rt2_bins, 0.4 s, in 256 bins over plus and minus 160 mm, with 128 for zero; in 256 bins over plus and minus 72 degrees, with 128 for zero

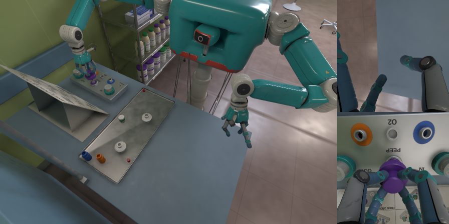R 417 -541 977, 0 0 -100, 77 64 1, 25, tips 0 -18 122, 19 0 122, 0 20 122, -19 0 122. L 418 272 993, 27 28 -92, 66 -75 -4, 36, tips 0 25 124, 96 0 108, 0 -24 123, -96 0 108. Base. Camera 847 161 1578, -54 -25 -81, -46 88 3

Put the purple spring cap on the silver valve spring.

0 128 127 126 128 128 128 235 128 127 129 129 128 129 128 128 128 128 128 128 128 128 128 128 128 128 182 128 128 128 128 128 128 128 128 128 128 128 128 128 128 128
